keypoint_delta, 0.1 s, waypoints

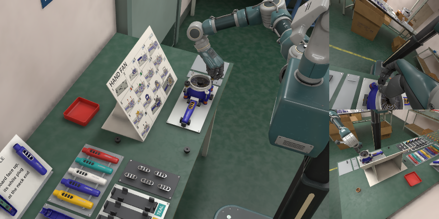R 275 1106 1299, 4 100 2, 77 -2 -63, 18, tips 14 29 124, 24 62 126, 6 63 125, -10 41 61, -21 40 55. Base. Camera 1963, 4 72 69, 100 -5 0

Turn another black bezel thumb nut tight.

R500500500520499496480500502t502510497i499493498m500496498r500500498l500500498 B500500500
